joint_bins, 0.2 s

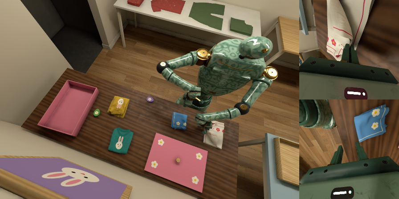R joints 90 59 -85 130 122 -111 18, 374 -232 162, -1 0 -100, 100 -1 -1, 40. L joints 81 -15 -107 50 120 -135 118, 480 27 32, 1 63 -78, -1 -78 -63, 3. Torso joints 311. Base. Camera 883 -427 1124, -42 -9 -90, -31 95 5

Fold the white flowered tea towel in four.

128 128 128 128 128 128 128 92 130 133 133 136 125 135 126 46 128 128 128 128
